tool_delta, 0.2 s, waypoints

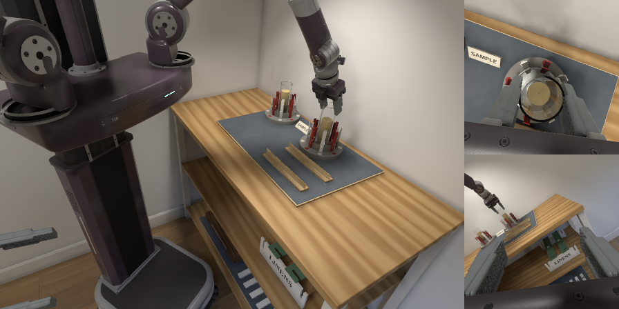R -279 389 245, 93 7 36, 31 38 -87, 94. L 353 405 876, 37 88 28, 60 0 -80, 49. Base. Camera 1408, 1 57 82, 100 -2 0

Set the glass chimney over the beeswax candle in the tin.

R500500499500500500500 L496500507499500499490 B500500500
